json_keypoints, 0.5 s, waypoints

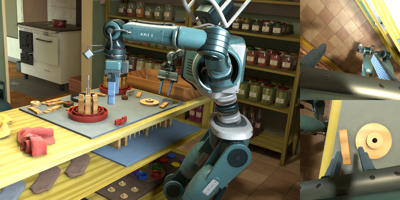R 218 -408 878, 17 42 -89, 97 -25 7, 40. L 410 430 1100, 0 0 -100, 0 -100 0, 110. Base. Camera 286 1582 1446, 0 -96 -29, -100 -2 6
{"right": {"points": [198.3, -458.1, 984.8, 189.7, -400.7, 875.6, 247.3, -415.6, 879.5]}, "left": {"points": [409.5, 429.8, 1219.8, 409.6, 364.8, 1099.8, 409.5, 494.8, 1099.7]}, "base": [0.0, 0.0, 0.000]}

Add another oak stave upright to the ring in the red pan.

{"right": {"points": [176.4, -484.9, 952.2, 168.3, -418.5, 848.1, 224.5, -438.5, 848.1]}, "left": {"points": [409.6, 429.6, 1219.7, 409.7, 364.7, 1099.6, 409.6, 494.7, 1099.7]}, "base": [-0.1, -0.1, 0.000]}
